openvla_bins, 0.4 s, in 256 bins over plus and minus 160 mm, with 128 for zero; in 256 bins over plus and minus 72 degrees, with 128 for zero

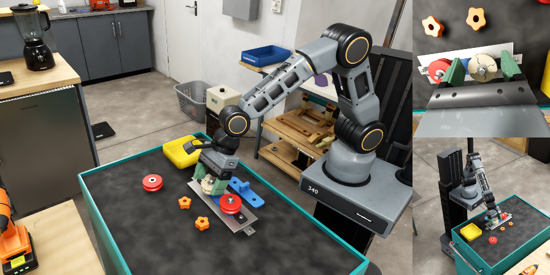R 6 124 827, -35 89 28, -59 -44 68, 72. Base. Camera 598, 0 -84 -54

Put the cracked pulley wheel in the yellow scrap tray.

128 129 129 128 128 128 128 128 128 128
